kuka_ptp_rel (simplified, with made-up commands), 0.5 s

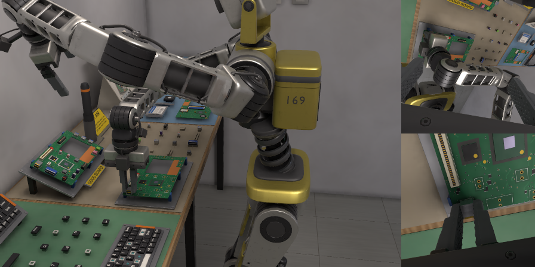R joints 71 -6 -90 79 -109 88 -4, 367 115 896, 0 0 -100, -100 0 0, 15. L joints 126 43 -109 74 -36 91 -139, 475 180 1243, -9 -54 -83, 16 -83 53, 110. Torso joints 463. Base. Camera -37 1197 1569, 17 -90 -41, -98 -18 -2

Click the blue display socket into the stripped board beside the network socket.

R: PTP_REL {A1 0.67, A2 0.35, A3 0.50, A4 0.83, A5 0.54, A6 0.64, A7 0.03}
R: GRIP(29.7)
